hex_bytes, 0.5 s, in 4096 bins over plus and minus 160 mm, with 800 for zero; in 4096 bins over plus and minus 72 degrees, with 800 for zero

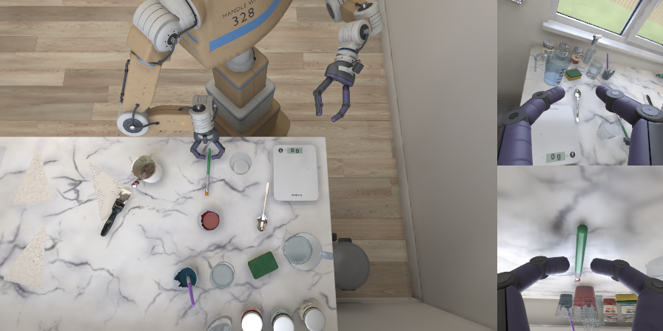R -151 1113 291, -1 80 -59, 100 0 -2, 21, tips 0 -19 130, 0 19 130. L 228 788 340, -31 28 -91, -90 -39 18, 36, tips 0 27 146, 0 -26 146. Camera 2028, 0 97 23, 100 0 0

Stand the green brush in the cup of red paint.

84E7F287C800800800D548008118088007F38077FF8047F6800800800B87800800800800800800
